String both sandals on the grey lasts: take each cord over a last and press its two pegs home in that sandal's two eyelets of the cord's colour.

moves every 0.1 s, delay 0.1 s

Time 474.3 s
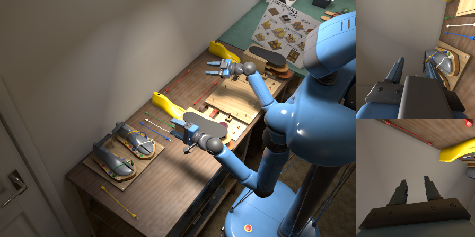C548 R541818625408527529481534408044e641853568 L495813515419509558497598482060e602858462

R469499505453502503500 L490494480
R470499504453504501500 L491494481
R470499504453505498500 L492494481
R471499504453506496500 L492494481
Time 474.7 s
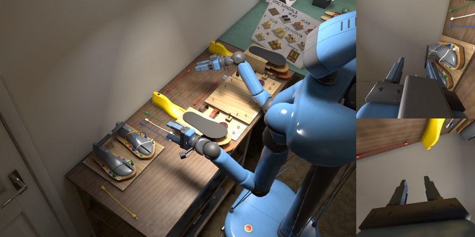C548 R527817627408537509477464410044e628845580 L491809507418508557498598483060e598858463

R472499504453507494500 L492493480
R472500503454508492500 L492494481499500501500
R473499503454509490500 L492494481
R473498503455511488500 L493494481498500501500
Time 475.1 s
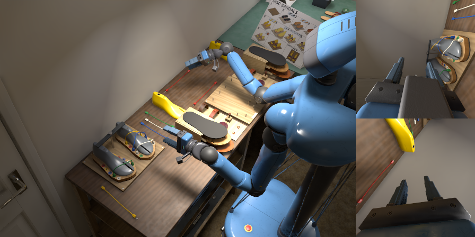C548 R514817628411544488464417457044e617833590 L488806498418508557497598482060e593858463

R474499503456512487500 L493494481498500501500
R477499502460512487500 L494495482498500501500
R486500501475508491500 L496497489
hold
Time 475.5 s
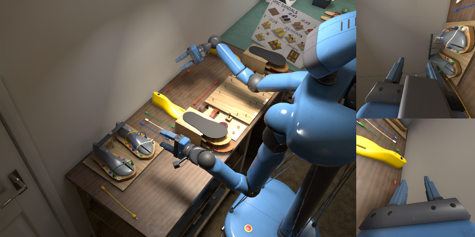C548 R502816629417548472446419522044e607819598 L485803490418508557496598479060e587857461

hold
hold
R490500501483507493500 L498497492499501501500
R479499502465514486500 L494495484498501501500
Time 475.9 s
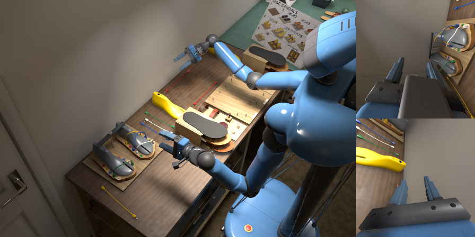C548 R501815629418548470444423530044e606817599 L484803489418508557495598479060e586857461

R475498502460518483500 L492495481498501501500
R477499501461519483500 L493495482498501502500
R481498501467517485500 L495495484498501502500
R486498502474514488500 L497495487498501501500
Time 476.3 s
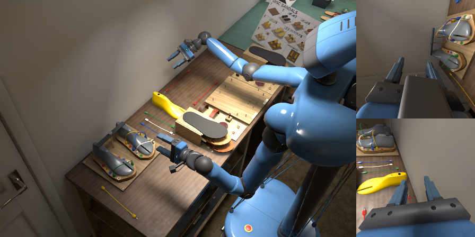C548 R491815630421549463444467576044e598802602 L482800482419508558493597476060e581856459

R491499501483510492500 L498497492
R495500500491506496500 L499499496
R497501500496503498500 L499500498
R499501500498502499500
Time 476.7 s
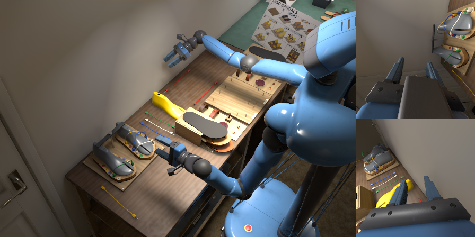C548 R487814630421548461455498589044e595792604 L481799478420509559492596475060e577855457

L500501499
hold
hold
hold
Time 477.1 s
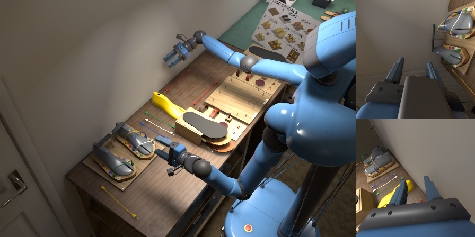C548 R486814630421548462456500590044e595793603 L480798478420509559492596475060e577855456

R500503501 L500502500
R500507501e500503500 L501507500e499505500
R500512500e500511500 L501513500e499512500
R500518499e500518500 L500518500e498518500
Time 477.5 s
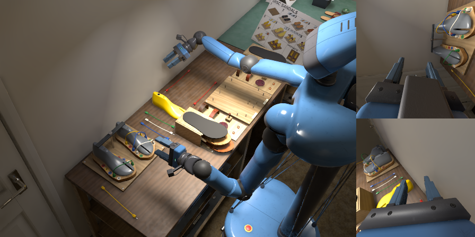C548 R486815631421548462456500590044e595793604 L480800478420509559492596474060e577856456

R500523500e500520500 L499523500e500520500
R500528500e500521500 L500527500e504522501
R500525500e500521500 L501525500e503521501
R500521500e500520500 L500521500e499520500
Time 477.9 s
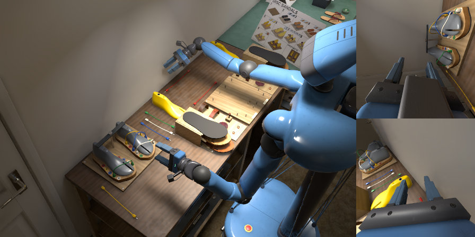C548 R486826630421548462456500590044e595802603 L480811478420509559492596475060e579865457

R500520500e500520500 L500520500e498520499
R500521500e500520500 L500521500e499520500
R500521500e500520500 L500522500e499520500
R501521500e500520500 L500521500e499520500
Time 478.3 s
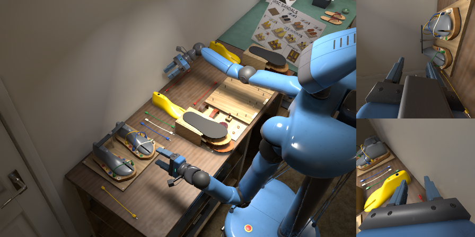C548 R486834630421548462456500590044e595811603 L480819478420509559492596475060e579874457

R501520500e500520500 L501520500e498520499
R500521500e500520500 L501520500e499520499
R500520500e500520500 L500521500e498520499
R500522499e500520500 L500522500e499520500
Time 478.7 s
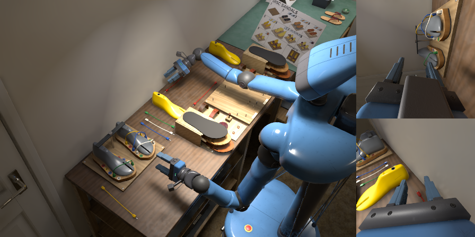C548 R486844631421548462456500590044e595820604 L480829478420509559492596475060e579883457

R500521500e500520500 L500521500e499520499
R500521500e500520500 L500521500e499520499
R500519500e500520500 L500519499e497520499
R500515500e500519500 L501515499e493519498
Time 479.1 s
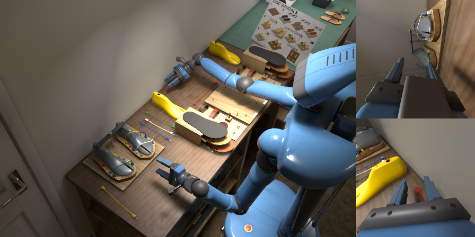C548 R486853630421548462456500590044e595829603 L480838478420509559492596475060e579892457

R500508500e500511500 L501508500e494511498
L500503500
hold
hold
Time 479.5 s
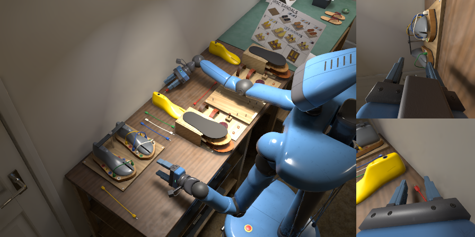C548 R486856631421548462456500590044e595834604 L480840478420509559492596475060e577897456

hold
hold
R499508499500501500481
R497514498
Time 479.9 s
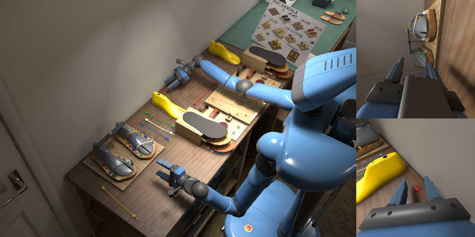C548 R486856631421548462456500590044e595834604 L480841478420509559492596475060e577897456

R497516498
R498514500500501499500
R499512500
R500508500500500500500
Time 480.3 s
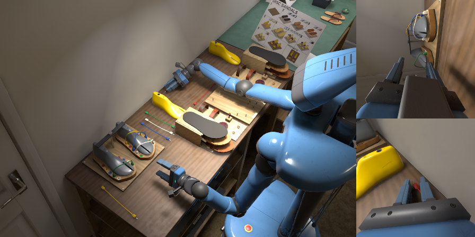C548 R485863630421549463458501591025e595835603 L480841478420509559492596475060e577897456

hold
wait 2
R500501500500500500474
hold
hold
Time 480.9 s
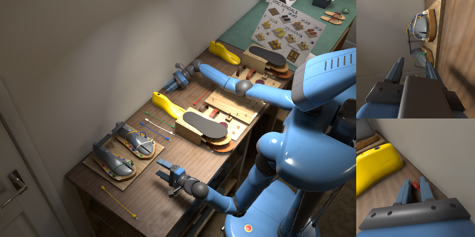C548 R485864630421549463457500591025e594834603 L480841478420509559492596475060e577897456

hold
hold
hold
hold
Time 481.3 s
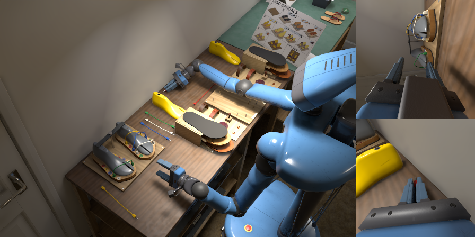C548 R485864630421549463457500590010e594834603 L480841478420509559492596475060e577897456

hold
R500493500
R501484499503498502500
R501477495514492508500
R502474491525485514500
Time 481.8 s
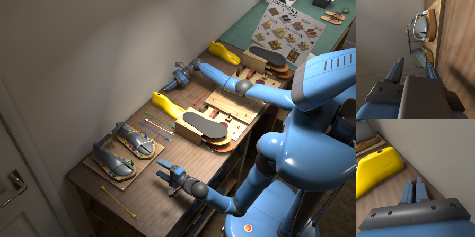C548 R485860630421548463456498590010e595835603 L480841478420509559492596475060e577897456

R505468486530479518500
R508465482530475519500 L500501500499500501500
R511463479529472519500
R514461479529470517500
